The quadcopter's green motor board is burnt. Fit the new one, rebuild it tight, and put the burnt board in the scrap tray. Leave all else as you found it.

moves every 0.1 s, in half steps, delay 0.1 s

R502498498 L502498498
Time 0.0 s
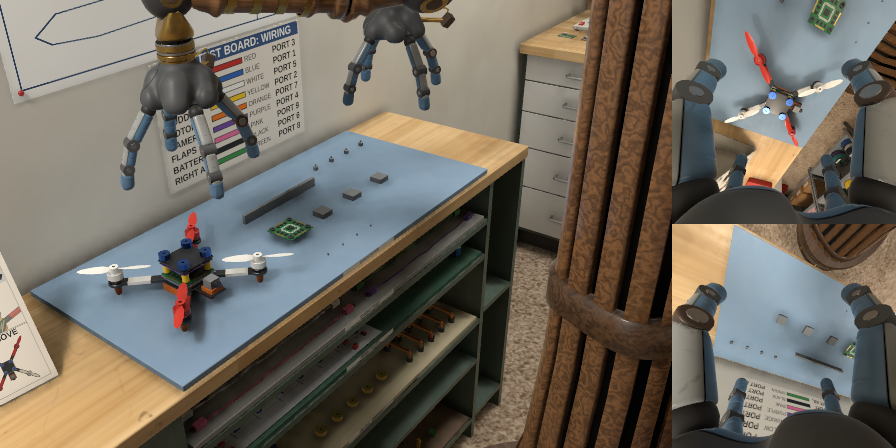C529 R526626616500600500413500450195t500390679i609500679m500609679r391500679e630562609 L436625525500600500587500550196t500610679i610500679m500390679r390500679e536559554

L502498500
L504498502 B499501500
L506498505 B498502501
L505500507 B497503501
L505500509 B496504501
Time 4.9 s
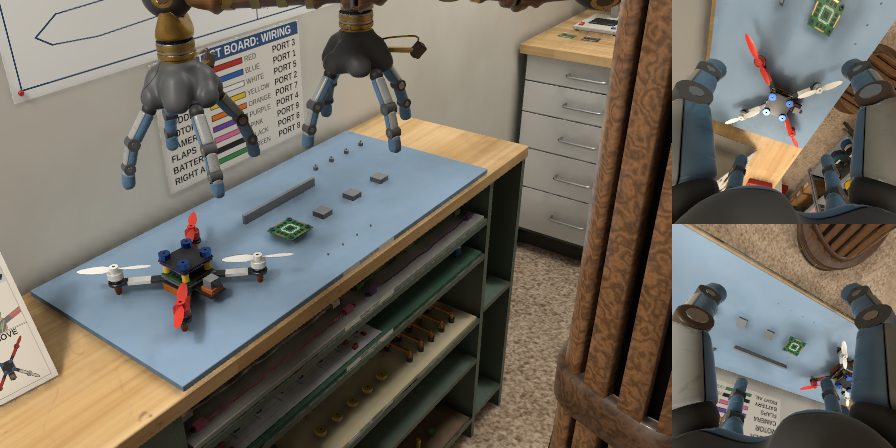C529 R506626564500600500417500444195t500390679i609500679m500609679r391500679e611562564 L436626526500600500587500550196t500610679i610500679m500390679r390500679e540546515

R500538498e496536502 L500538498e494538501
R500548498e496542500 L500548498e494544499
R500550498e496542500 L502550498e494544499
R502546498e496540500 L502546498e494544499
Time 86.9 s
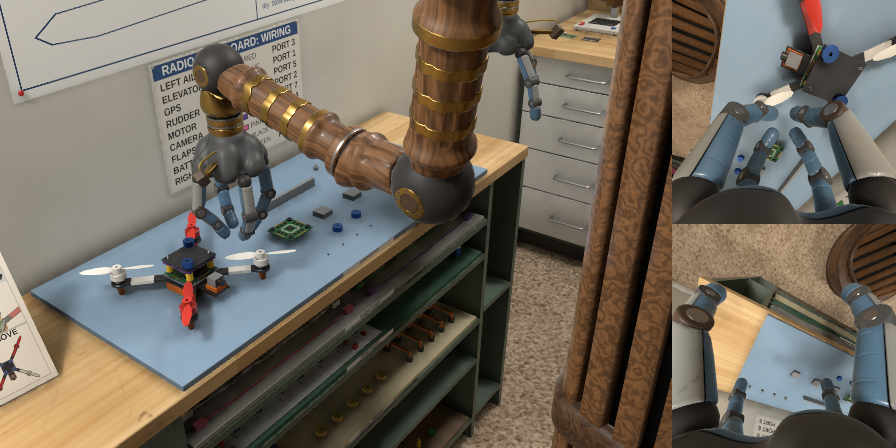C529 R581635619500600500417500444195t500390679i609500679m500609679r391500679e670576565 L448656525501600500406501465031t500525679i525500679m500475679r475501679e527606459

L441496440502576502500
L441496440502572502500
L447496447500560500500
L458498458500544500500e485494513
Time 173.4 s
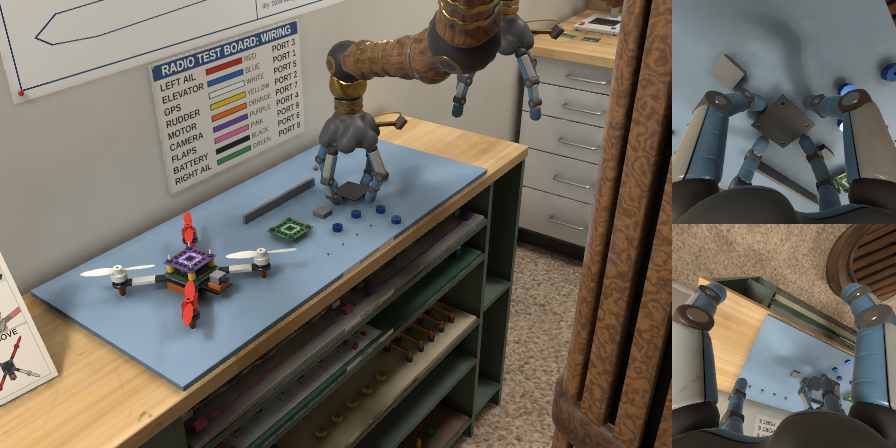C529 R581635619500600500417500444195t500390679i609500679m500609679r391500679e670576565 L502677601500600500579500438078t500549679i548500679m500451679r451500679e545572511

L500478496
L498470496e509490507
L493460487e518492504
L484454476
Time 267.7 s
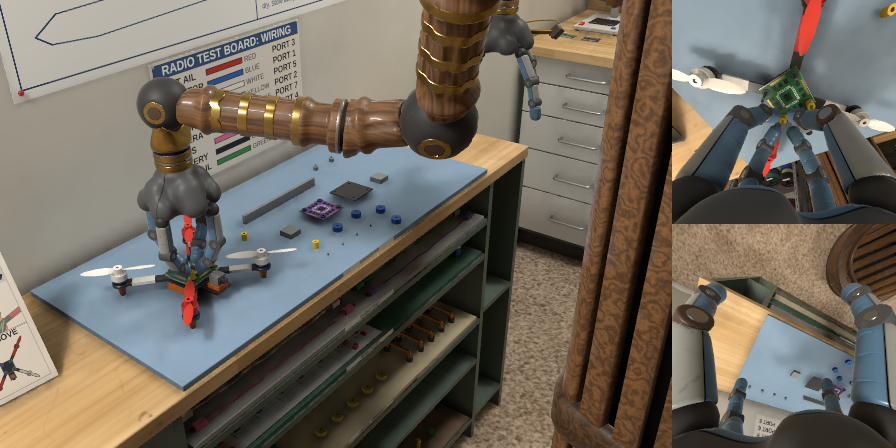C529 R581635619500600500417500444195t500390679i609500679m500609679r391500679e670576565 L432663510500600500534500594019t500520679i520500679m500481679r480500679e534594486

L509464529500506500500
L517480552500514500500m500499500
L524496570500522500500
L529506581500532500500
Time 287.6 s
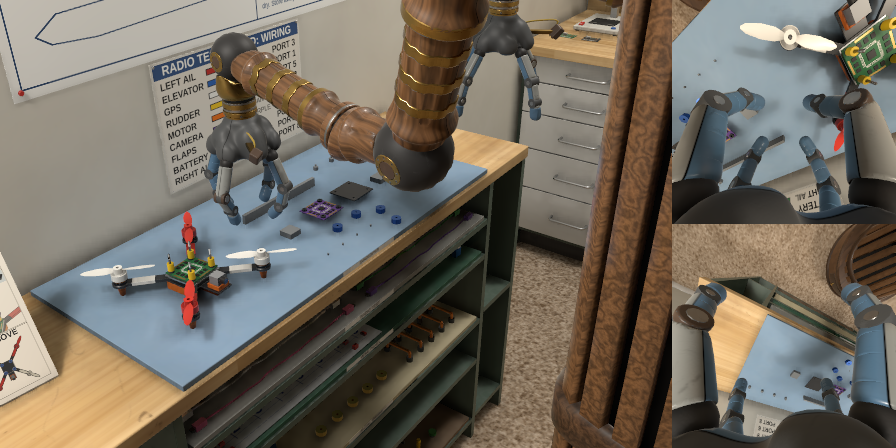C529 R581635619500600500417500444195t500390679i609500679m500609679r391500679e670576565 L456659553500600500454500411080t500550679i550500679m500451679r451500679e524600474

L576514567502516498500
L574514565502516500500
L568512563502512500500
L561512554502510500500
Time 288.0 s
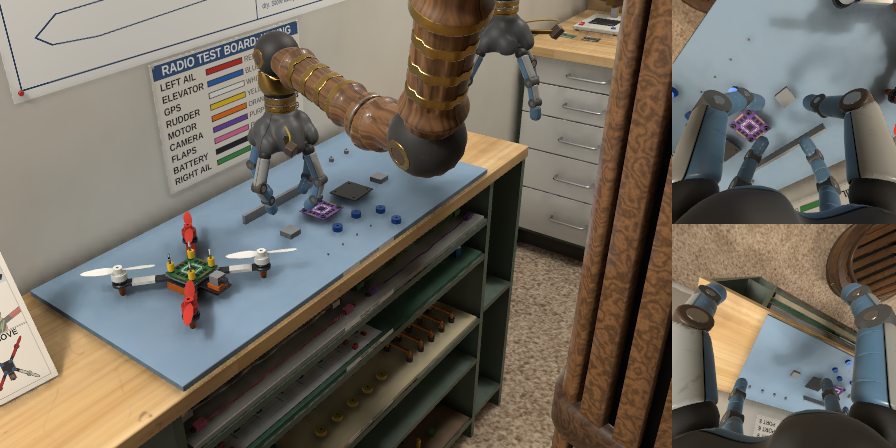C529 R581635619500600500417500444195t500390679i609500679m500609679r391500679e670576565 L473663568500600500444500417080t500550679i550500679m500450679r451500679e529597480

L550510543502508498500
L541506534502506498500
L528502523
L515500513500502500500
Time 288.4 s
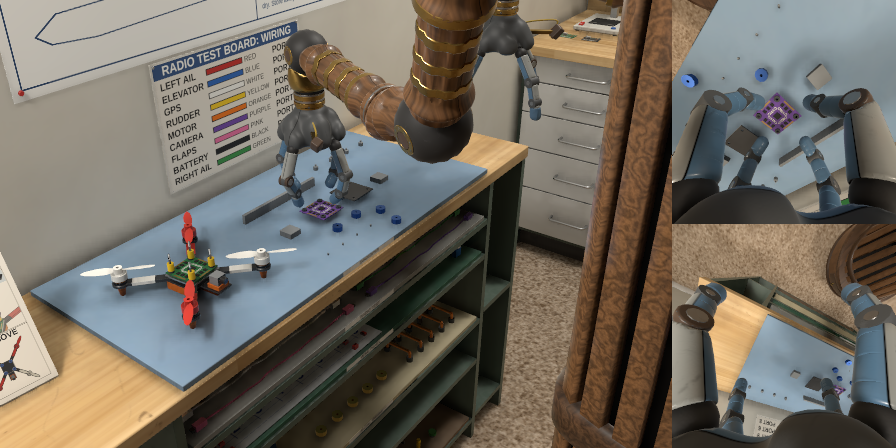C529 R581635619500600500417500444195t500390679i609500679m500609679r391500679e670576565 L486665579500600500439500421080t500550679i550500679m500450679r451500679e532594485

L506500505
hold
hold
hold
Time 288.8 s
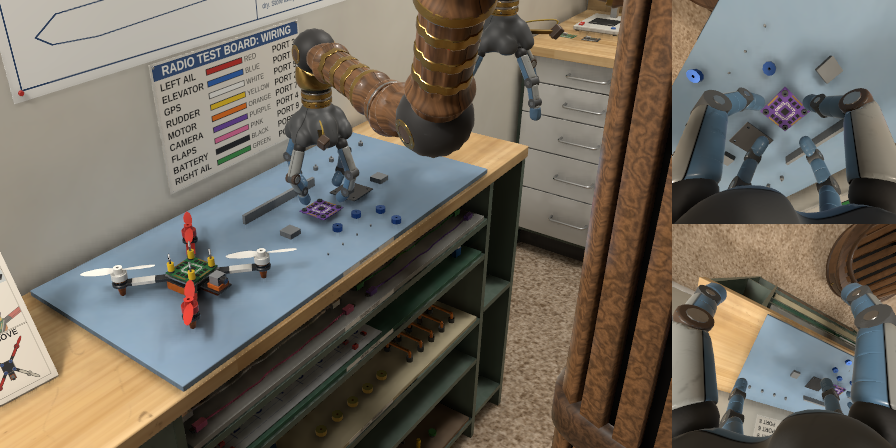C529 R581635619500600500417500444195t500390679i609500679m500609679r391500679e670576565 L487666581500600500438500421080t500550679i550500679m500450679r451500679e532594486

hold
L498504496
L498512496
L498522498
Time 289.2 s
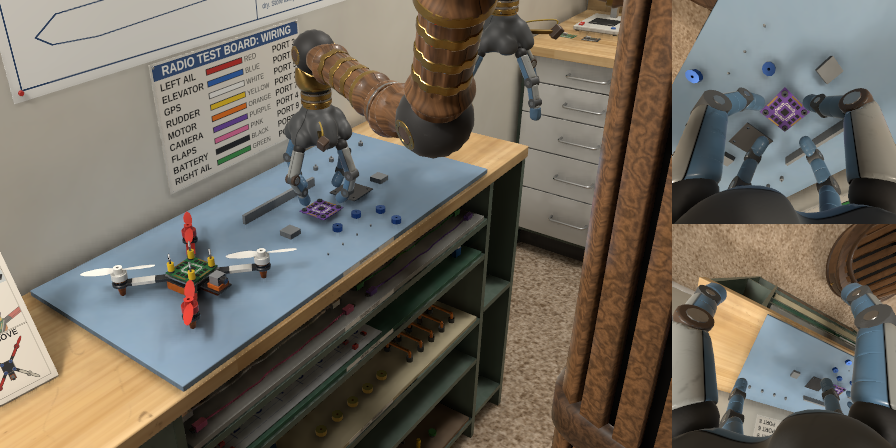C529 R581635619500600500417500444195t500390679i609500679m500609679r391500679e670576565 L487667581500600500438500421080t500550679i550500679m500450679r451500679e532594486

L498530500e501492510
L498536498
L500534498
L498524496
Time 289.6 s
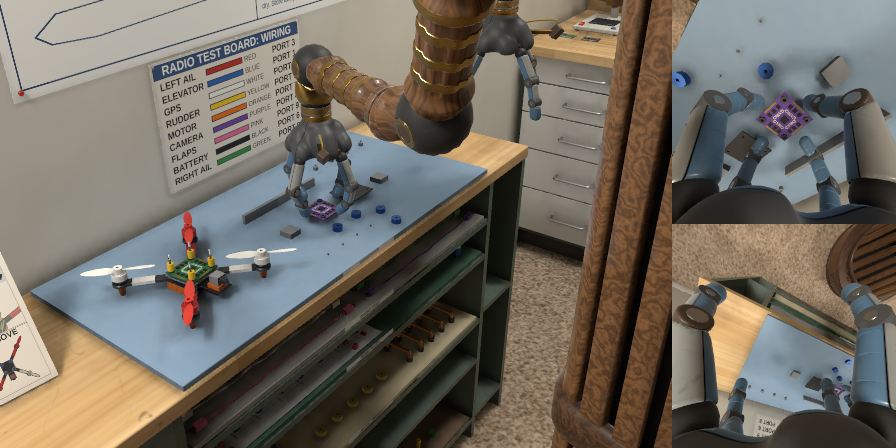C529 R581635619500600500417500444195t500390679i609500679m500609679r391500679e670576565 L487675581501600499438500421080t500550679i550500679m500450679r451500679e531593487

L500514498
L500506496
hold
Lt500497500i497500500m500503500r503500500
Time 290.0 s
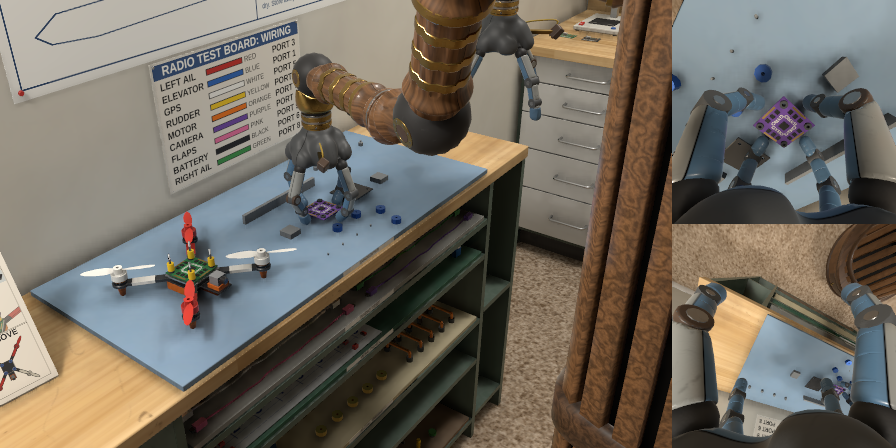C529 R581635619500600500417500444195t500390679i609500679m500609679r391500679e670576565 L487677581500600500438500421080t500550679i550500679m500450679r451500679e531593487

Lt500492500i492500500m500508500r508500500
Lt500488500i488500500m500512500r512500500
Lt500498499i495500499m500504499r504500499
Lt500499500i499500500m500501500r501500500
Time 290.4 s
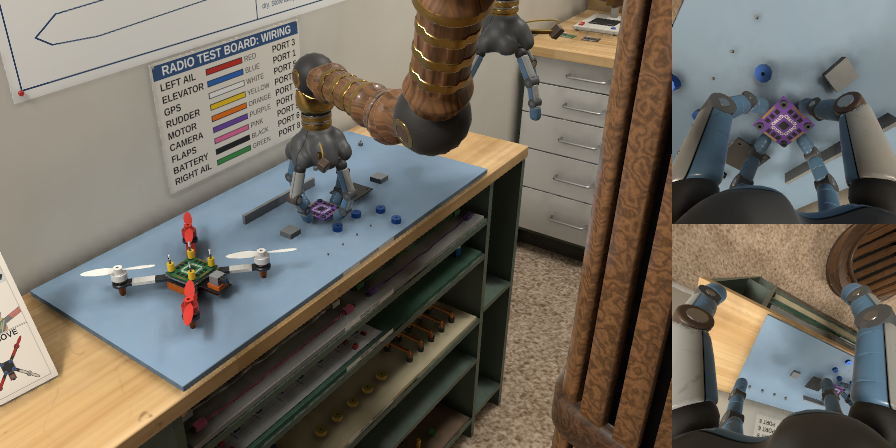C529 R581635619500600500417500444195t500390679i609500679m500609679r391500679e670576565 L487677581500600500438500421064t500541679i542500679m500458679r458500679e531593487

Lt500497499i497500499m500504499r503500499
Lt500494499i494500498m500507498r507500498
hold
Li494500498
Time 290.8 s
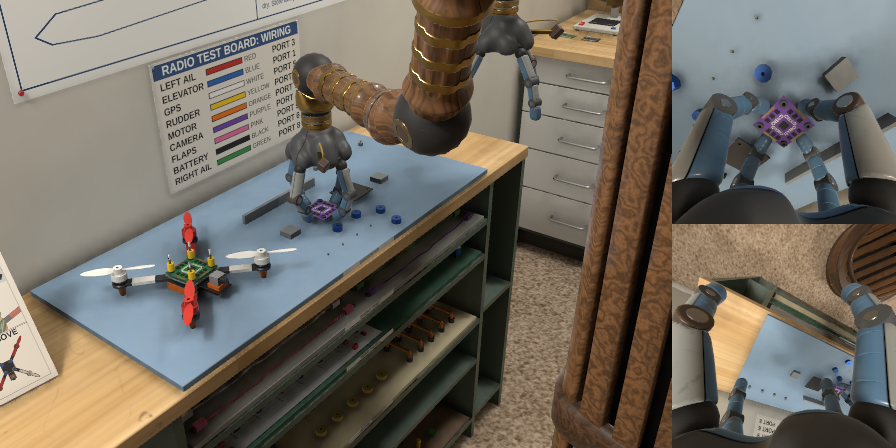C529 R581635619500600500417500444195t500390679i609500679m500609679r391500679e670576565 L487677581500600500438500421062t500540679i541500678m500459679r459500678e531593487

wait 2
L500494498
L500490498
L500480498
L498470496
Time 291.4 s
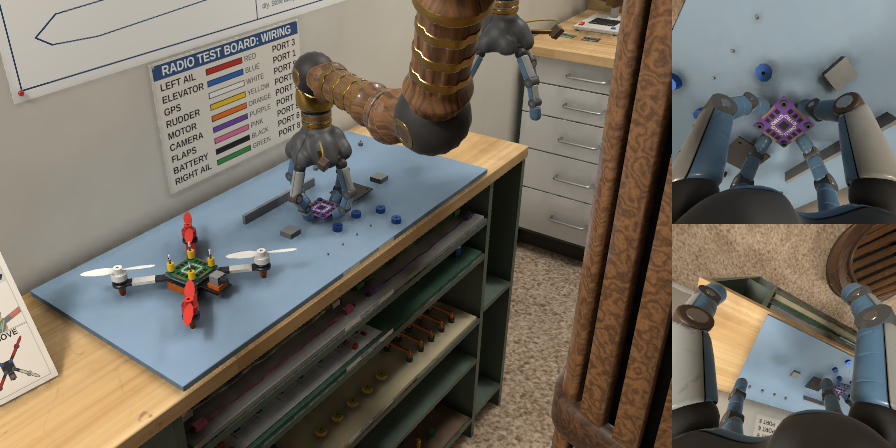C529 R581635619500600500417500444195t500390679i609500679m500609679r391500679e670576565 L487676581500600500438500421062t500540679i541500678m500459678r459500678e531593487

L491460489
L480456482500498500500
L459464468
L438476452500498500500
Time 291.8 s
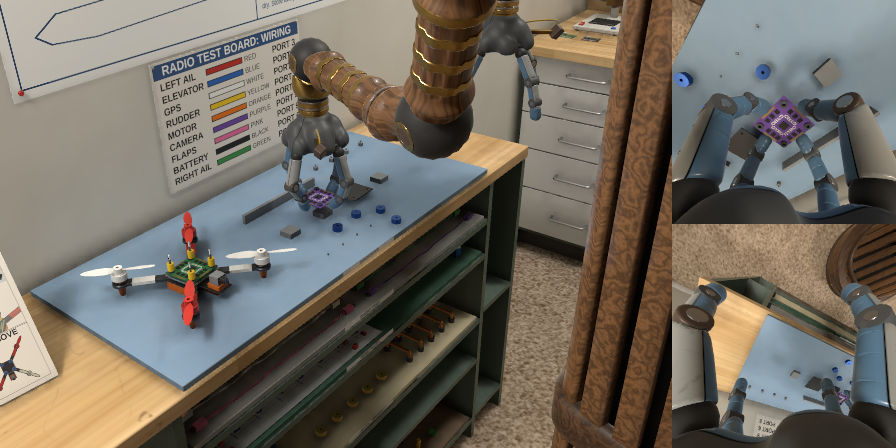C529 R581635619500600500417500444195t500390679i609500679m500609679r391500679e670576565 L484667579500600500439500421062t500540679i541500678m500459678r459500678e531595484

L425482443
L417482438500496500500e479504490
L417480438
L419480438500496500500
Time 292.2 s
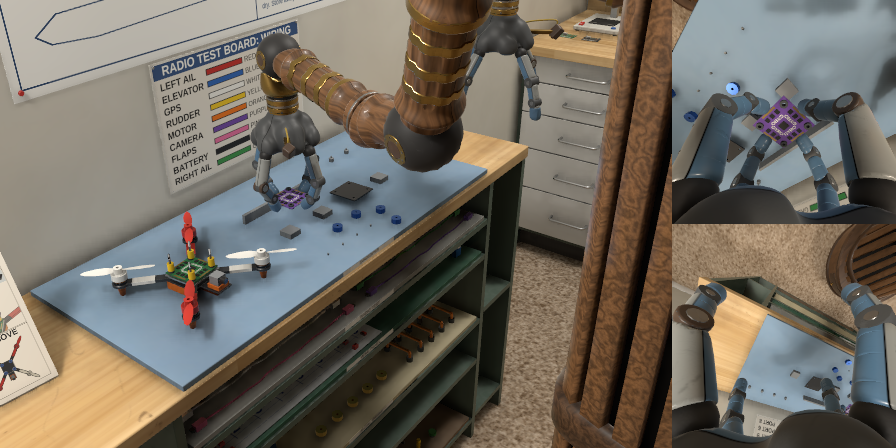C529 R581635619500600500417500444195t500390679i609500679m500609679r391500679e670576565 L467663567500600501441501420062t500540679i541500678m500459678r459500678e526597480

L417482438498496500500
L417482438498496500500
L417480438500496500500
L417482438500496500500e472496503
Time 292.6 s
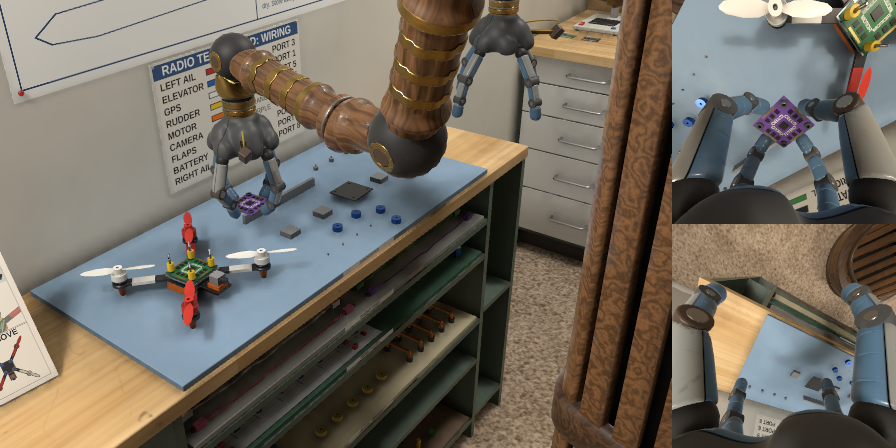C529 R581635619500600500417500444195t500390679i609500679m500609679r391500679e670576565 L449659554501600500443501418062t500540679i541500678m500459678r459500678e519598478

L423484443e471492509
L431488447500498502500e471492507
L442492454
L455494464500498500500
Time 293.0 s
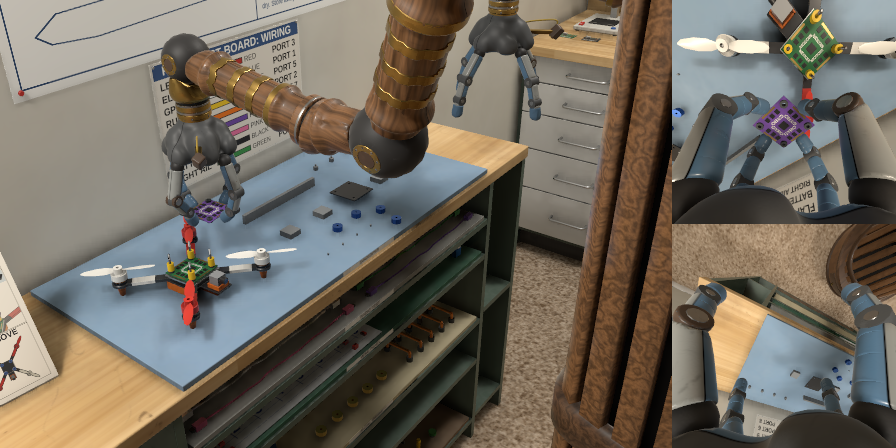C529 R581635619500600500417500444195t500390679i609500679m500609679r391500679e670576565 L434656543501600501444501417062t500540679i541500678m500459678r459500678e515597478

L470496475
L483498484
L493498493
hold
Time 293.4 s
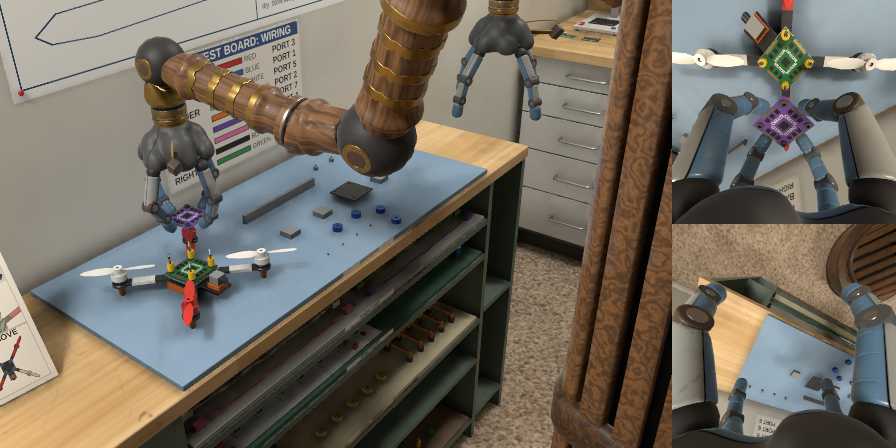C529 R581635619500600500417500444195t500390679i609500679m500609679r391500679e670576565 L427656538501600501445501417062t500540679i541500678m500459678r459500678e512596478

L500498498498500502500
hold
hold
hold
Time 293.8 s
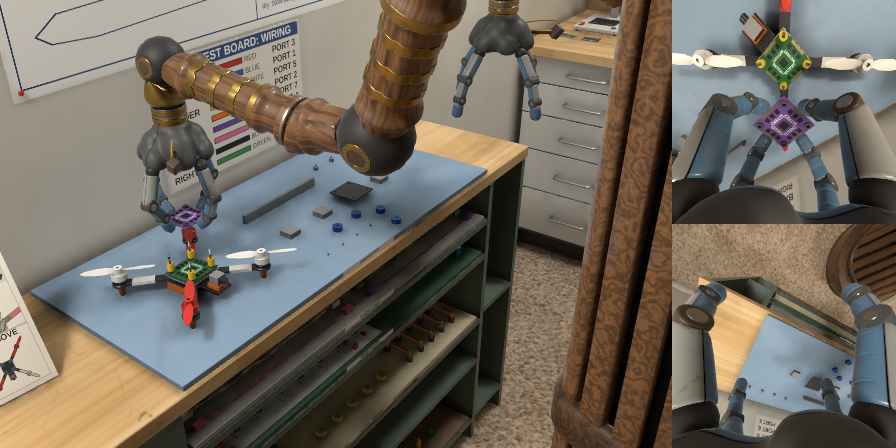C529 R581635619500600500417500444195t500390679i609500679m500609679r391500679e670576565 L426656538500600500445500417062t500540679i541500678m500459678r459500678e511596478

hold
L501500490
L504502480
L507504465
L509506451
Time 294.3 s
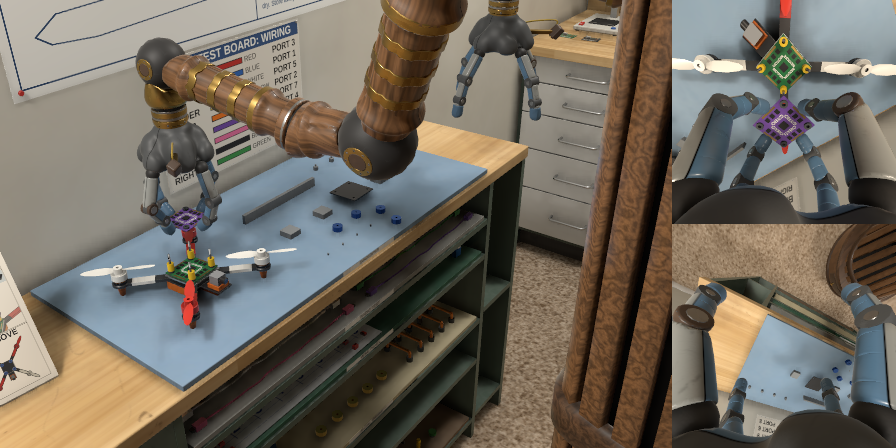C529 R581635619500600500417500444195t500390679i609500679m500609679r391500679e670576565 L427656536500600500445500417062t500540679i541500678m500459678r459500678e512597477

L512508437
L512510431
L512514441
L508516455
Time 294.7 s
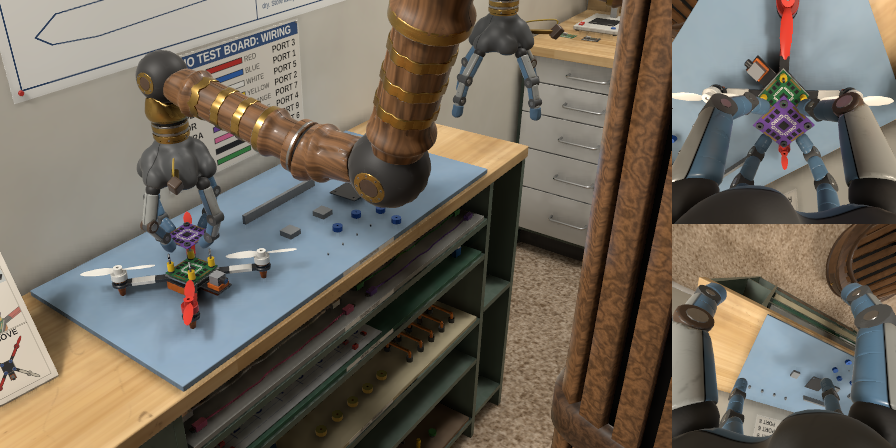C529 R581635619500600500417500444195t500390679i609500679m500609679r391500679e670576565 L430658522500600500445500417062t500540679i541500678m500459678r459500678e515602466

L504514474
L501512492
L500510498
hold
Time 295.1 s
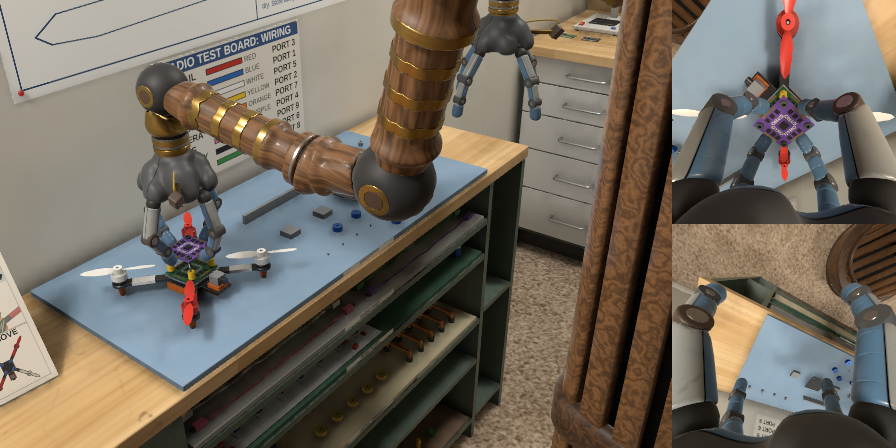C529 R581635619500600500417500444195t500390679i609500679m500609679r391500679e670576565 L430661518500600500445500417062t500540679i541500678m500459678r459500678e516604461

L500502498i495500499
hold
L498500498
L498500496
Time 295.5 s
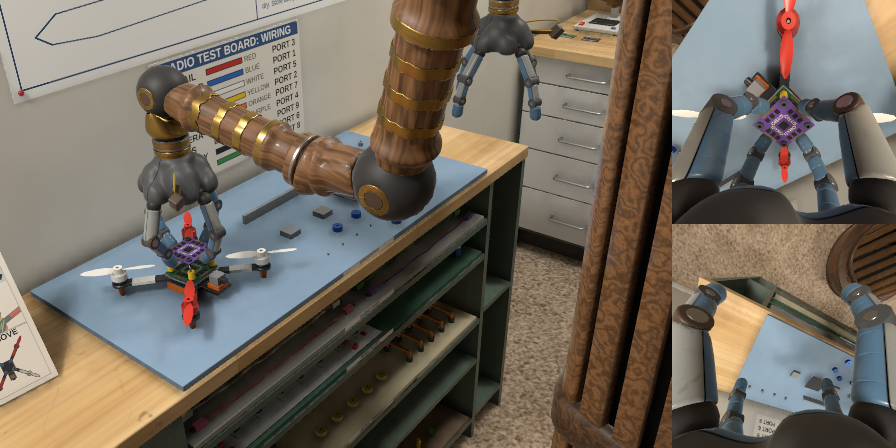C529 R581635619500600500417500444195t500390679i609500679m500609679r391500679e670576565 L430662519500600500445500417062t500541679i541500679m500459678r459500678e516604461

L498500496502500500500
L500500496
hold
L502498496
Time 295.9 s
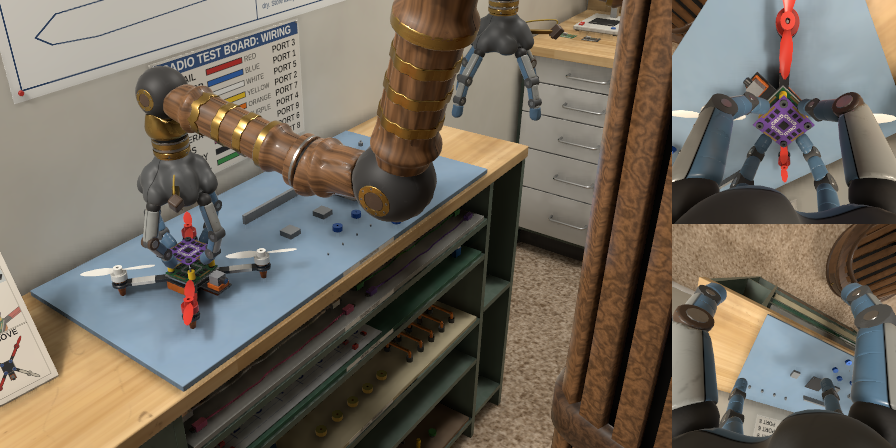C529 R581635619500600500417500444195t500390679i609500679m500609679r391500679e670576565 L430662518500600500445500417062t500541679i541500679m500459678r459500678e516604460

L502498498
hold
L500500500
hold
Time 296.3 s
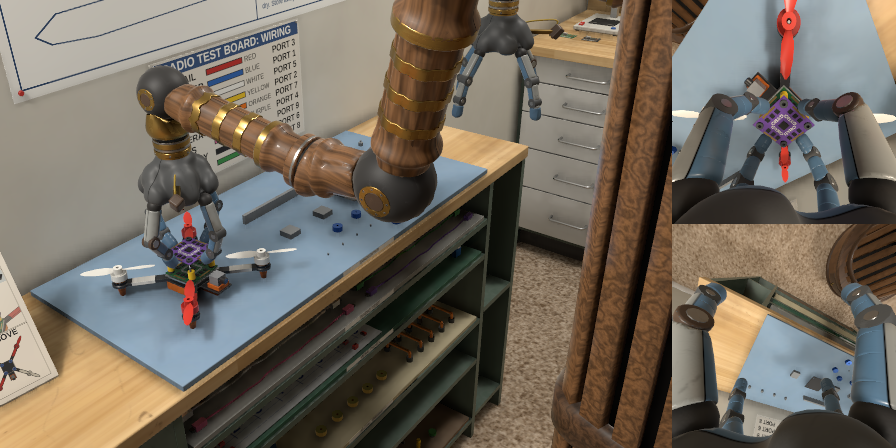C529 R581635619500600500417500444195t500390679i609500679m500609679r391500679e670576565 L431662519500600500445500417062t500541679i541500679m500459678r459500678e517604460

L498500498
L498500496
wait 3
L500502498i495499499m500505499r504500499
L500504498
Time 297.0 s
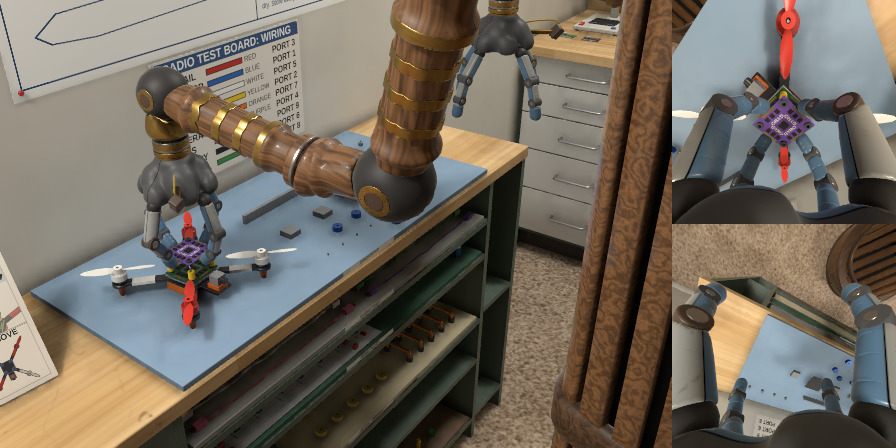C529 R581635619500600500417500444195t500390679i609500679m500609679r391500679e670576565 L430662518500600500445500417062t500541679i541500679m500459678r459500678e516604460

L500508498
L500512496
L500512496
L500512498t500497499i496500499m500504499r504500499
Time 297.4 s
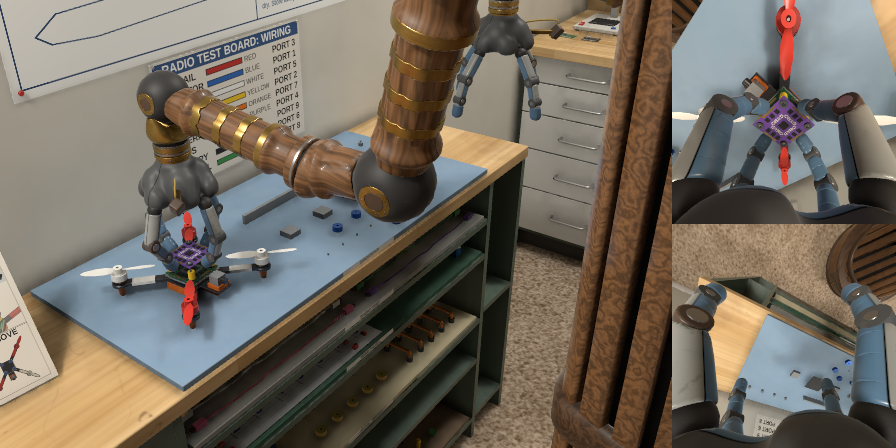C529 R581635619500600500417500444195t500390679i609500679m500609679r391500679e670576565 L430664518500600500445500417062t500540679i541500679m500459679r459500679e516604460

L500510498t500499500i499500500m500502500r501500500
Lt500501500i501500500m500499500r499500500
Lt500502500i501500500m500499500r499500500
L500500498t500502500i502500500m500498500r498500500
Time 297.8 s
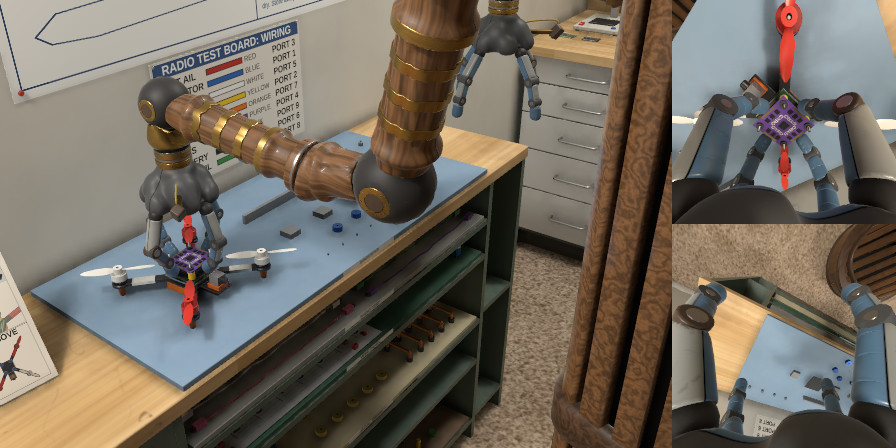C529 R581635619500600500417500444195t500390679i609500679m500609679r391500679e670576565 L430666518500600500445500417066t500542679i542500679m500457679r458500679e517605460

Lt500503500i503500500m500497500r497500500
Lt500505500i506500500m500495500r495500500
hold
hold
L500496496t500501500
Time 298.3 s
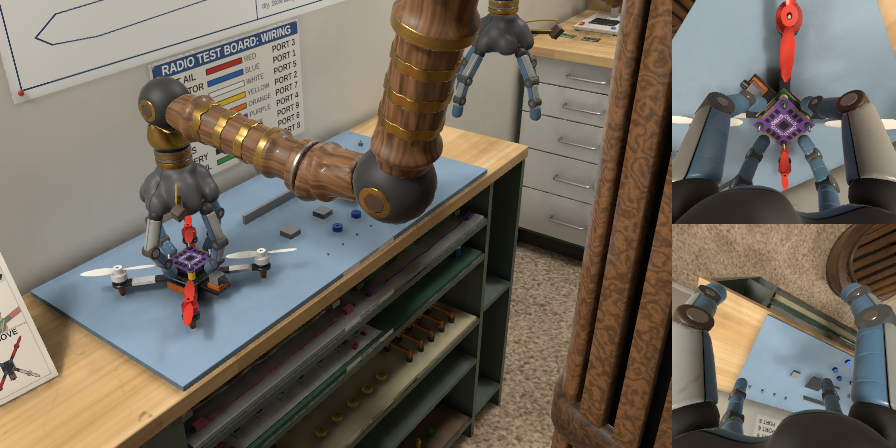C529 R581635619500600500417500444195t500390679i609500679m500609679r391500679e670576565 L430666519500600500445500417075t500547679i548500679m500453679r453500679e517605460

L500490496i500500499
L498482498e501494516
L498474498t500503500i502500500m500498500r497500500
L500464498i503500500m500497500
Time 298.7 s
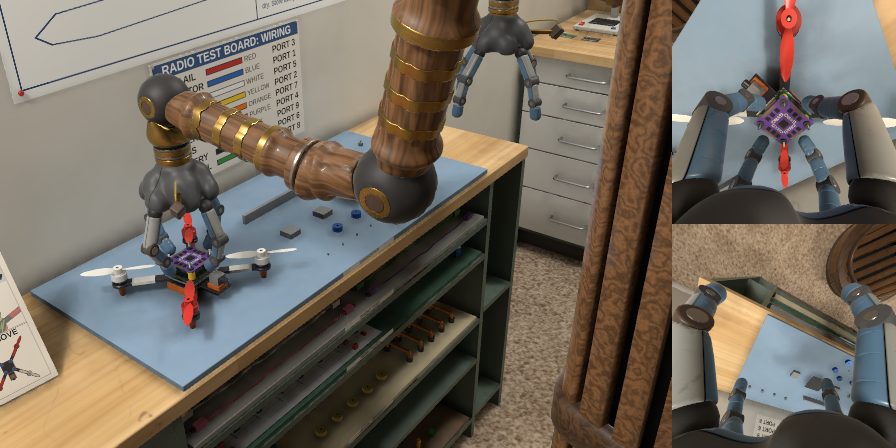C529 R581635619500600500417500444195t500390679i609500679m500609679r391500679e670576565 L430664518500600501445500417076t500547679i548500679m500452679r453500679e517604460

L504458500
L526466526t500501500
L547478553
L562492568498502500500
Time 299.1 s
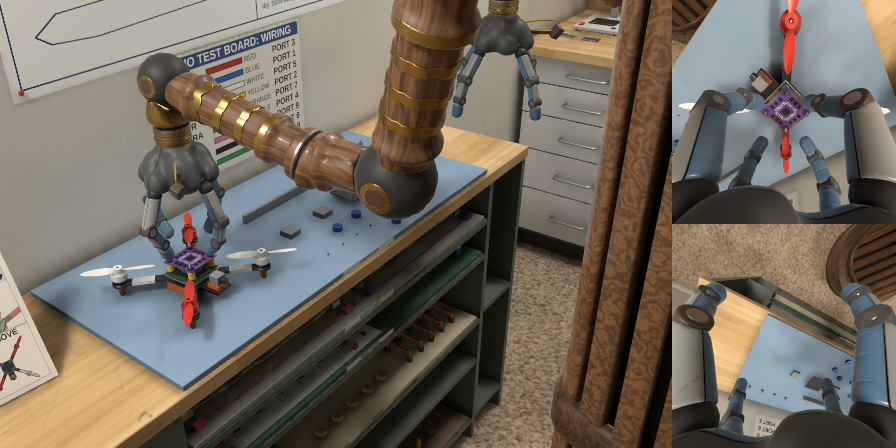C529 R581635619500600500417500444195t500390679i609500679m500609679r391500679e670576565 L433657521500600501445501417081t500550679i551500679m500449679r450500679e517604462

L565500574
L569506577500502498500
L569508577502502498500e521490532
L569510577502504498500e523490536
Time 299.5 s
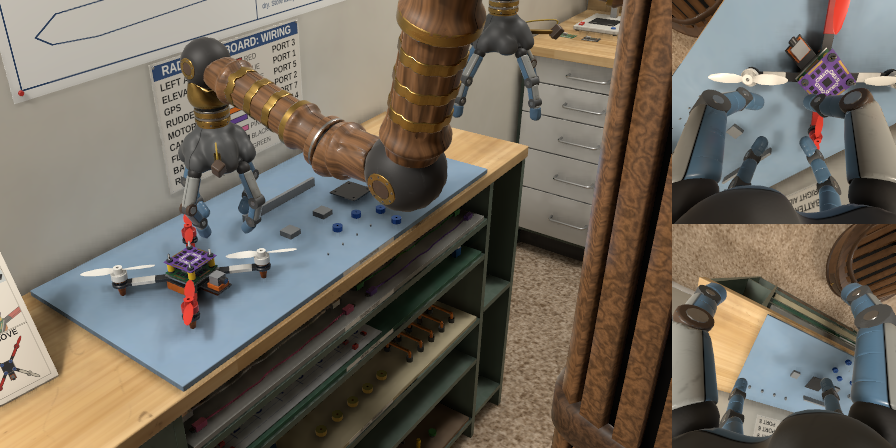C529 R581635619500600500417500444195t500390679i609500679m500609679r391500679e670576565 L447656537500600500444500417082t500550679i551500679m500449679r450500679e521603466

L571510577
L569510577500502500500
L569510577500502500500
L569510579502504500500
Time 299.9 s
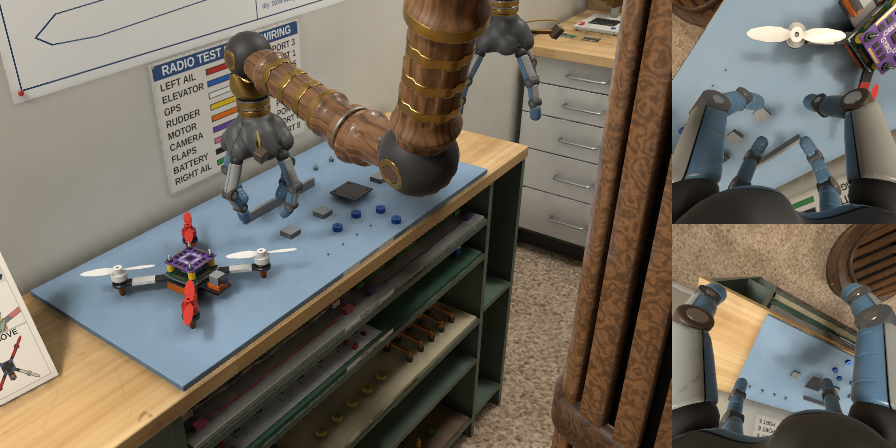C529 R581635619500600500417500444195t500390679i609500679m500609679r391500679e670576565 L464659557500600499442500419082t500550679i551500679m500449679r450500679e527600475

L569510577
L569510577502502500500e521472550
L569508577502504500500e521468554
L571508579e517466556
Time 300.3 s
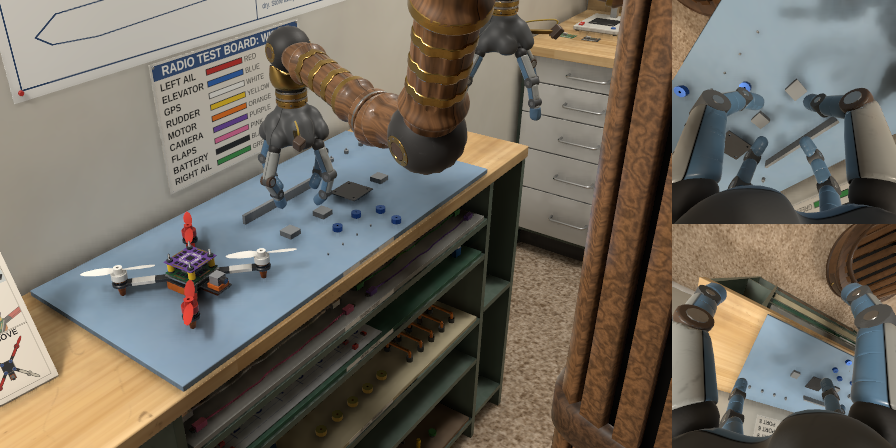C529 R581635619500600500417500444195t500390679i609500679m500609679r391500679e670576565 L478662572500600499441500419082t500550679i551500679m500449679r450500679e530596482

L569510577502502500500e515466556
L566508570502502498500e513464555
L558506564
L547504553502502500500
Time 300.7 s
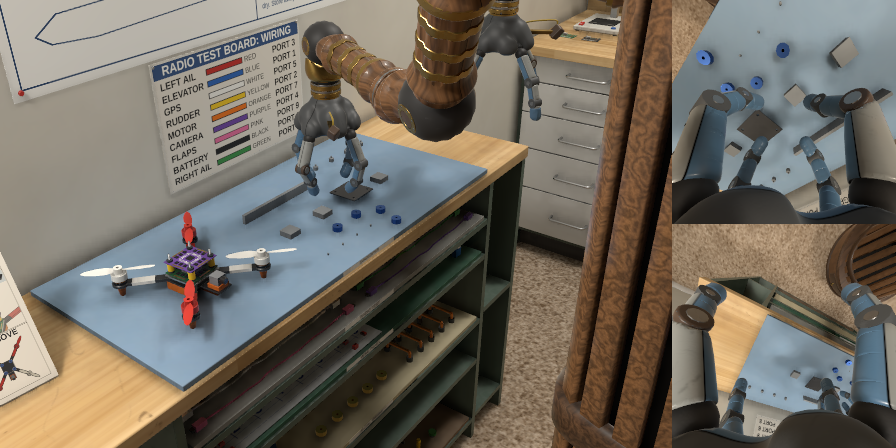C529 R581635619500600500417500444195t500390679i609500679m500609679r391500679e670576565 L495665591500600499439500421082t500550679i551500679m500449679r450500679e534587496

L536504540
L524502524
L513500513
L506498503
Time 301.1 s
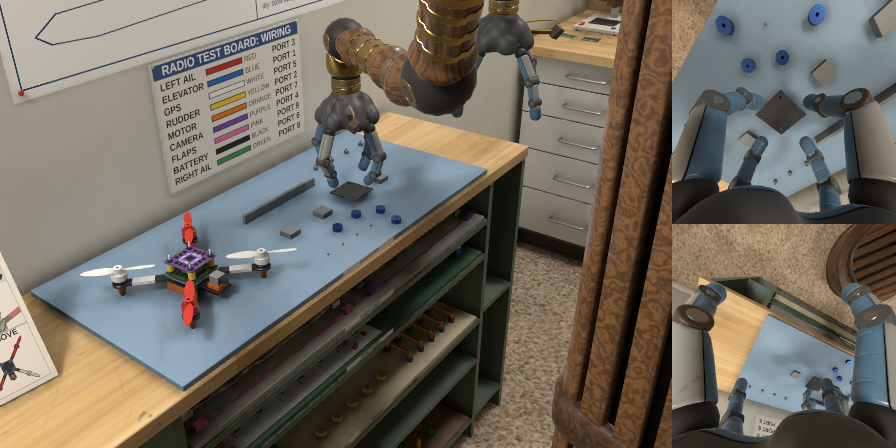C529 R581635619500600500417500444195t500390679i609500679m500609679r391500679e670576565 L502666599500600499438500421082t500550679i551500679m500449679r450500679e535583501

hold
hold
hold
hold
L500504498
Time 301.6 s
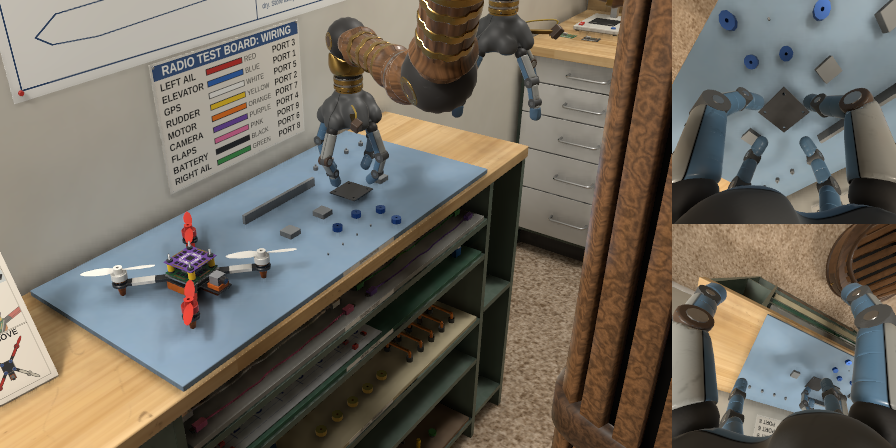C529 R581635619500600500417500444195t500390679i609500679m500609679r391500679e670576565 L502666600500600500438500421082t500550679i551500679m500449679r450500679e535583501

L500512498
L500522500
L500530500500498500500
L500534498
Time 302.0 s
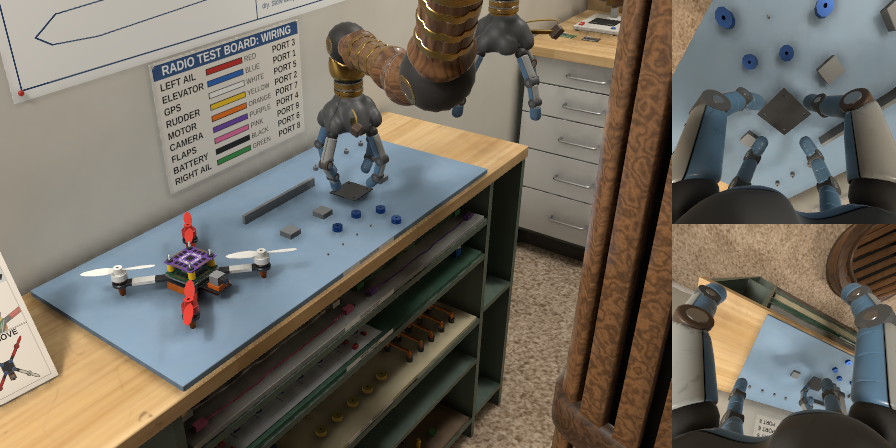C529 R581635619500600500417500444195t500390679i609500679m500609679r391500679e670576565 L503669601500600500438500421082t500550679i551500679m500449679r450500679e534582502

L500532498
L500524496502500500500
L500514496
hold
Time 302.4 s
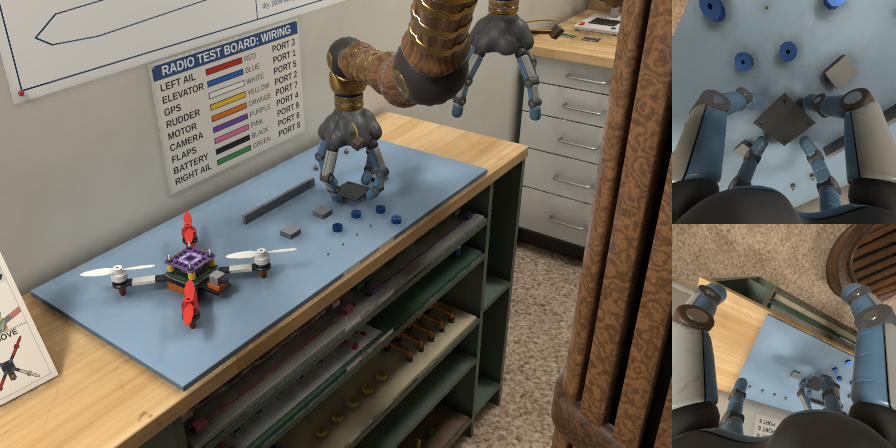C529 R581635619500600500417500444195t500390679i609500679m500609679r391500679e670576565 L503676601500600500439500421082t500550679i551500679m500449679r450500679e532581503

hold
L500498496t500497500i497500500m500504500r503500500
Lt500492500i492500500m500510500r509500500
Lt500488500i488500500m500513500r512500500
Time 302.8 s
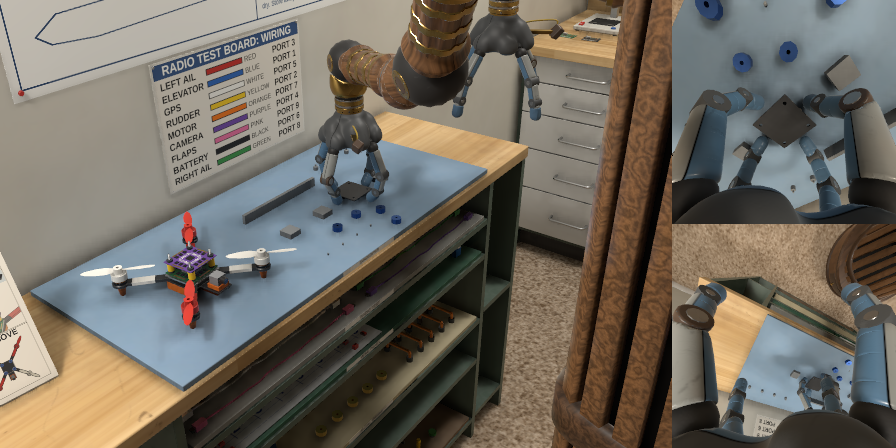C529 R581635619500600500417500444195t500390679i609500679m500609679r391500679e670576565 L503677601500600500439500421079t500549679i549500679m500451679r451500679e532581503

Lt500499500i499500500m500503499r502500500
Lt500497499i495500498m500506498r505500498
Lt500497498m500506497
Lt500495498i494500498m500507498r506500498
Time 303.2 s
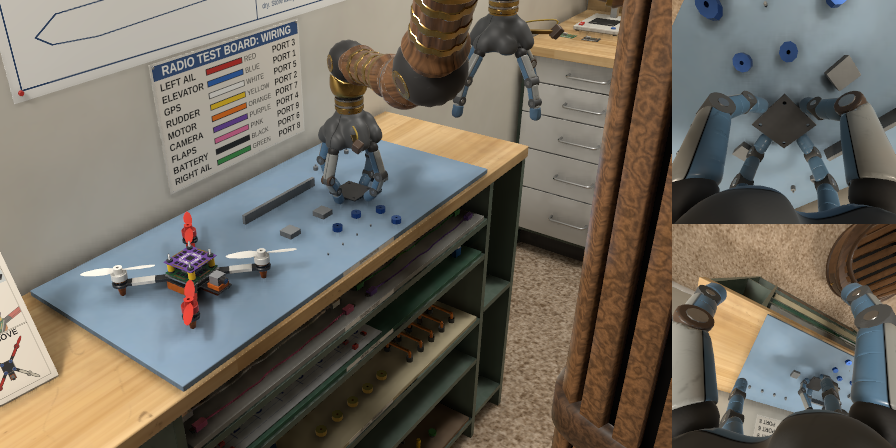C529 R581635619500600500417500444195t500390679i609500679m500609679r391500679e670576565 L503677601500600500439500421066t500543679i543500678m500458679r458500679e532581503

Lt500496499i495500499
hold
hold
L500494496t500496499
L500488496
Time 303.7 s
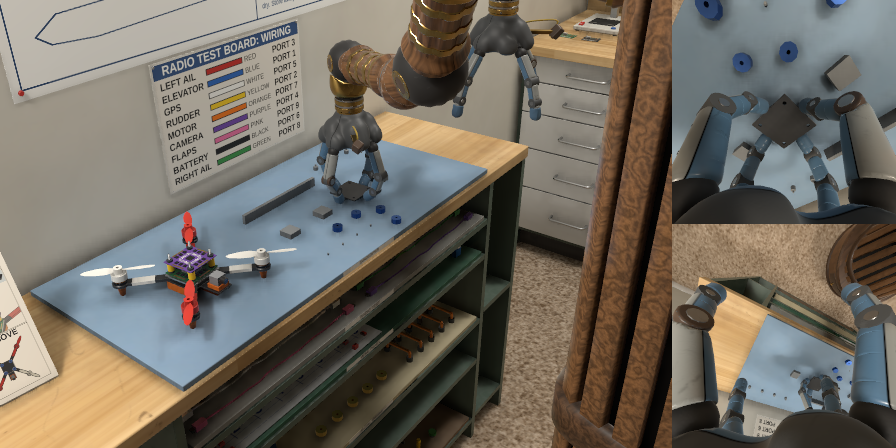C529 R581635619500600500417500444195t500390679i609500679m500609679r391500679e670576565 L503677601500600500439500421064t500543679i542500678m500459679r458500678e532581503

L500480496
L496470496
L489460489
L478456478
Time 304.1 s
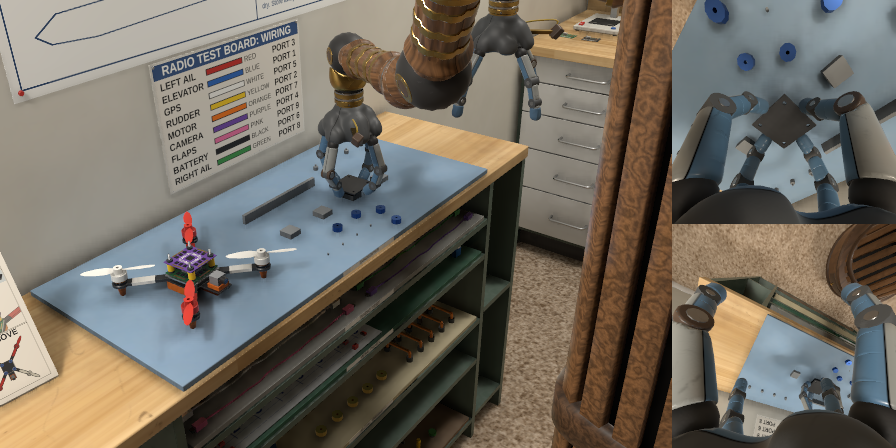C529 R581635619500600500417500444195t500390679i609500679m500609679r391500679e670576565 L502671600500600500439500421064t500543679i542500678m500459679r458500678e533583501

L457468462e498514484
L439480446500498500500e490518477
L426486435e481524470
L420488430498498500500e477522470
